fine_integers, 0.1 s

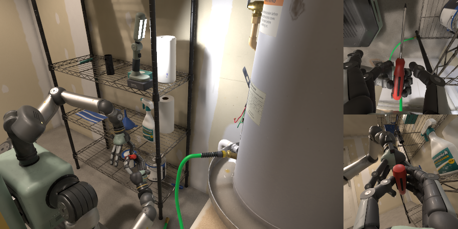R 465 -114 576, 37 73 57, 93 -26 -26, 20, tips 0 -19 144, 23 13 146, 0 19 146, -23 17 146. L 473 -71 559, -9 -29 -95, 99 -13 -5, 37, tips 0 28 144, 23 -86 141, 0 -27 146, -23 -88 140. Camera -194 -815 1355, 73 49 -48, 55 -83 0
46477,-11371,57647,-9951,-4105,-15619,2016,0,-1906,14377,2303,1317,14601,0,1881,14601,-2303,1729,14606,47270,-7103,55905,22076,19576,-3933,3749,0,2806,14431,2303,-8575,14083,0,-2713,14631,-2303,-8809,13999

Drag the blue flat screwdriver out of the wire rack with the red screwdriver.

46502,-11360,57652,-9946,-4100,-15620,516,0,695,13176,2303,-193,13996,0,187,13993,-2303,37,13967,47273,-7100,55889,22076,19577,-3933,5036,0,3481,14485,2303,-10039,13122,0,-3371,14669,-2303,-9982,13152
